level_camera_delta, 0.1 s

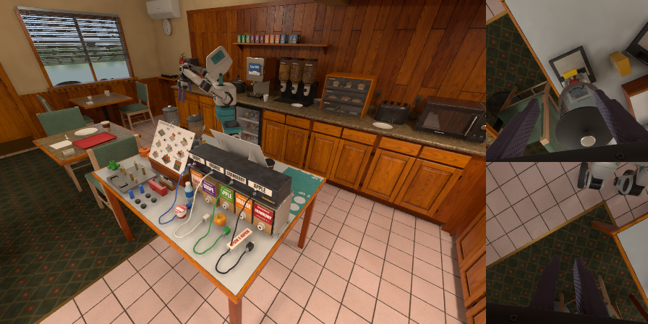R -586 504 2355, 0 100 0, 25 0 -97, 22. L -564 482 1886, -19 97 -14, 58 0 -82, 86. Base. Camera 900, 0 52 86, 100 -1 0

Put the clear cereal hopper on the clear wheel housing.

R500500500 L525508528500487500504 B500500500
